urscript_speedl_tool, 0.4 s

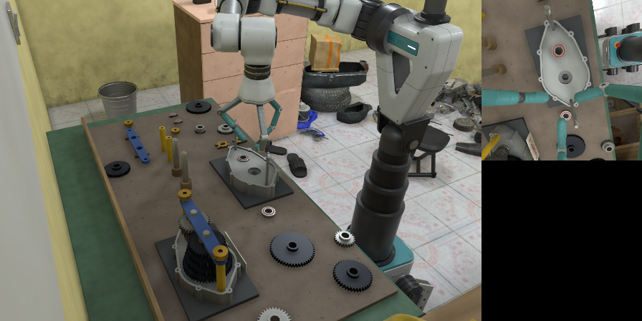R 42 577 870, 0 100 0, 96 0 -30, 43, tips 0 -28 168, 24 14 167, -24 14 168. Base. Camera 1563, 1 57 82, 100 -1 0

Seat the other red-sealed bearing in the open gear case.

speedl(in_tool([-0.147, 0.098, 0.040, 0.00, 0.01, -0.40]), a=5)
rq_move(192)
set_thumb([0.000, 0.000, 0.000])
set_index([0.000, 0.000, 0.000])
set_middle([0.000, 0.000, 0.000])
set_base([0.000, 0.000, 0.000])
